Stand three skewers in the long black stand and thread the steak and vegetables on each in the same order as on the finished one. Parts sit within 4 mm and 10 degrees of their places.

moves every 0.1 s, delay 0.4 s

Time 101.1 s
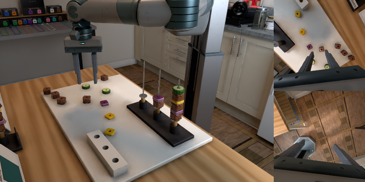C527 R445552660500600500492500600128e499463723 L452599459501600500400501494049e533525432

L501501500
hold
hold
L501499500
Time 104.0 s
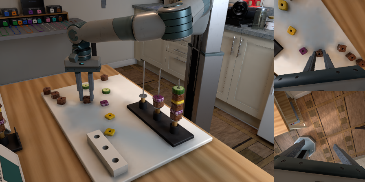C527 R445552660500600500492500600128e499463723 L450615460501600500400501498030e529532433

L553452476500487500500
L554453475500487500500
L554453475500486500500
L554454476500486499500
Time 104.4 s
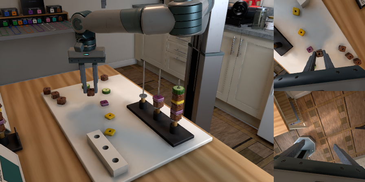C527 R445552660500600500492500600128e499463723 L457604457500600500400500492030e538528430

L554454476500486499500
L554454476500487499500
L555455474500487499500
L557458474500487499500
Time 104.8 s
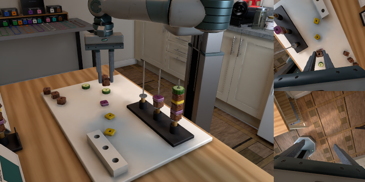C527 R445552660500600500492500600128e499463723 L472590449500600500402500479030e556524426

L559463473500487499500
L562469472500487499500
L558477474500488499500
L550486478500491500500
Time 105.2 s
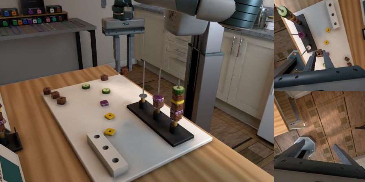C527 R445552660500600500492500600128e499463723 L491574440500600500407500463030e574522425

L535493485
L520497492500497499500
L509498497500499499500
hold
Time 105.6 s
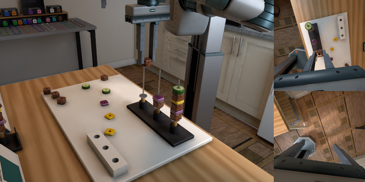C527 R445552660500600500492500600128e498463723 L510563431500600500414500450030e591523427

hold
hold
L501499501
hold
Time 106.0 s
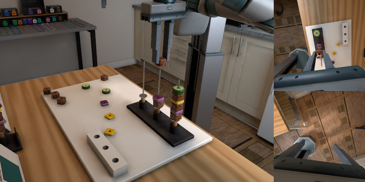C527 R445552660500600500492500600128e498463723 L519562427500600500416500446030e598525428

hold
L500499502
hold
hold
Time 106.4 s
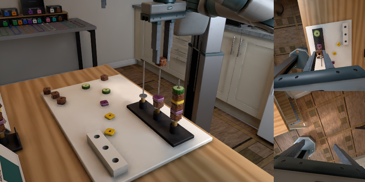C527 R445552660500600500492500600128e498463723 L519562427500600500416500446030e598525428

hold
L500505501e499503499
L500511501e501504499
L500518501e504504501
L501523501e507503502
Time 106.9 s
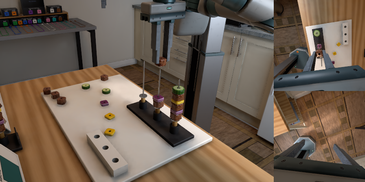C527 R445552660500600500492500600128e498463723 L519562427500600500416500446030e598525428

Re498500499 L502534501e509504502
L502544501e510504504
L501551501e509505504
L501551501
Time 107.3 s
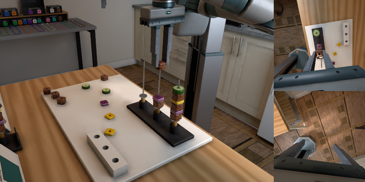C527 R445552660500600500492500600128e499463723 L518566427500600500416500446030e598526428

L501542501
L501529501
L501516501
hold
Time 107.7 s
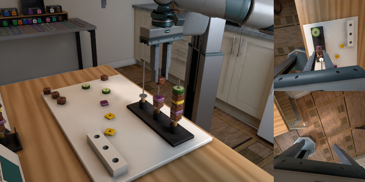C527 R445552660500600500492500600128e498463723 L519580427501600500416501446030e602527429

hold
hold
hold
L501498501500500500520
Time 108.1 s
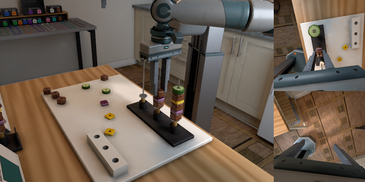C527 R445552660500600500492500600128e498463723 L519590427501600500416501446030e603527430

L501495501
L501486501
L500473501
L499456501500498500500
L496442501500496500500
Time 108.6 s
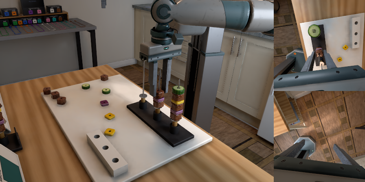C527 R445552660500600500492500600128e498463723 L519590427500600500416501446049e603527430

L488436503500494500500
L477441504500493500500
L463462506500492500500
L451488507500492500500
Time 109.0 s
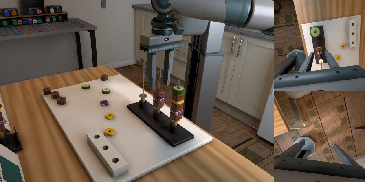C527 R445552660500600500492500600128e498463723 L518581427500600500417500445050e603527430

L448518508500492499500
L451538507499493500500
L456550507499493500500
Re499500500 L460556506499493501500e467502498
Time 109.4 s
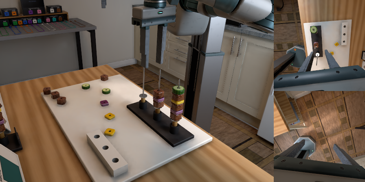C527 R445552660500600500492500600128e498463723 L510564428500600501421500438050e593524427

L461558506500492501500
L462559505500492501500
L463560505500492501500
L466559505499493501500
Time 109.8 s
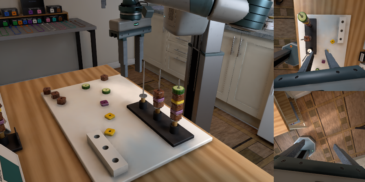C527 R445552660500600500492500600128e498463723 L494576430501600500427501432050e579523425

L475552504499495501500
L485541503
L494526501
hold
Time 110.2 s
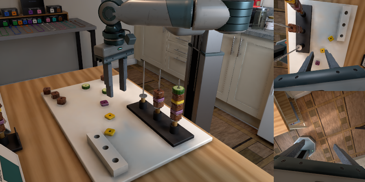C527 R445552660500600500492500600128e498463723 L481595432501600501433501426050e567525425

hold
hold
hold
L501508501
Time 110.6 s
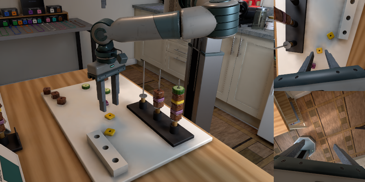C527 R445552660500600500492500600128e498463723 L476608432501600500436501424050e560528425

L501518501
L501525501
L501525500
L501518501e495503501
Le497498500
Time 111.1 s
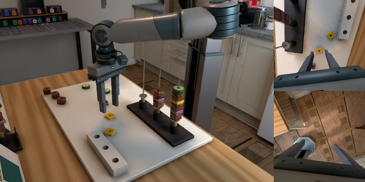C527 R445552660500600500492500600128e498463723 L476609432501600500436500424050e560529425

hold
hold
hold
hold
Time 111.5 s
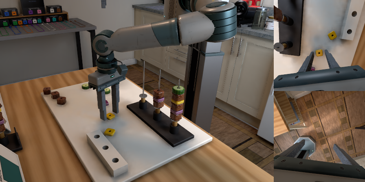C527 R445552660500600500492500600128e498463723 L476617432501600500436501424050e558531426

L500499500
L500499500500500500479
hold
hold
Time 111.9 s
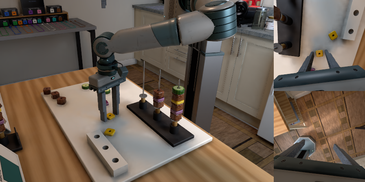C527 R445552660500600500492500600128e499463723 L476618432500600500436500424050e558530426

hold
L501491501
L502478501
L505460500500502500500
L511444499500505500500
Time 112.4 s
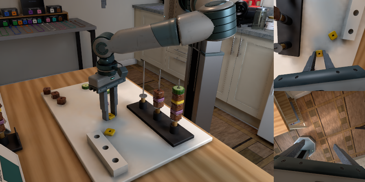C527 R445552660500600500492500600128e499463723 L476618432501600500436500424030e558530426

L519435498500508500500
L528432498500509500500
L537434497500509500500
L545438495500509500500
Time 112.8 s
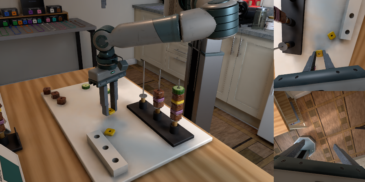C527 R445552660500600500492500600128e499463723 L477611432501600500435500424030e559528425

L551442495500510499500
L554445494500510499500
L556448494501510499500
L558451494501509499500
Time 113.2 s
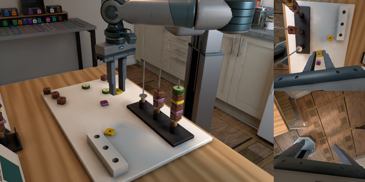C527 R445552660500600500492500600128e499463723 L485589431500600500428500431030e569525425

L556461494500508499500
L550477495500507499500
L538490497
hold
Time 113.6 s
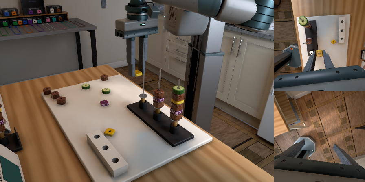C527 R445552660500600500492500600128e498463723 L502572429500600500421500439030e584523426

L510499500
hold
hold
hold
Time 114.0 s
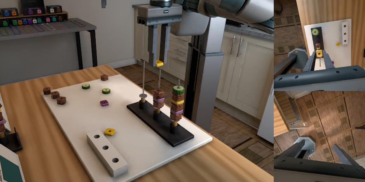C527 R445552660500600500492500600128e498463723 L517564427500600500416500445030e597525428

hold
hold
L501506501
L500513501
L501522501
